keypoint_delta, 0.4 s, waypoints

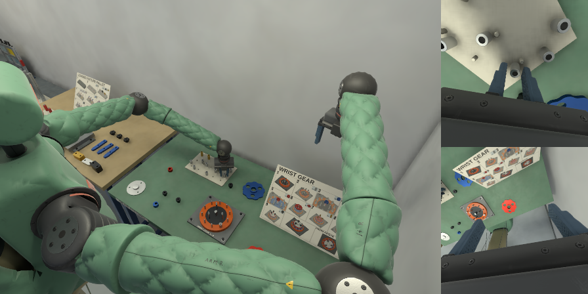R 345 550 592, 0 100 0, 69 0 -73, 110. L -9 1126 1011, 0 100 0, 100 0 1, 26. Base. Camera 1159, -2 67 74, 100 3 0

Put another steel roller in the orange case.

R500500501 L500499500475500500526501501 B500500500
